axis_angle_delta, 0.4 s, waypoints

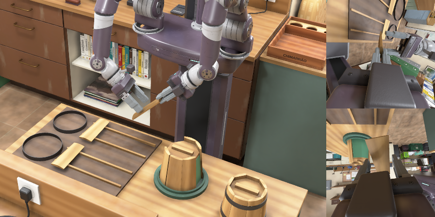R 378 -38 988, -11 73 -67, -97 -22 -7, 64. L 359 36 1030, 19 -70 -69, 8 -69 72, 9. Base. Camera 1797 761 2149, -72 -36 -59, -47 88 3

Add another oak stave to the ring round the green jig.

right position: 1.9 -5.8 -3.0; rotation: -0.36 -0.36 0.86 24.0
left position: 3.5 1.9 -1.0; rotation: 0.87 0.09 -0.49 16.5; gripper: 0.0
base: 0.0 0.0 0.0
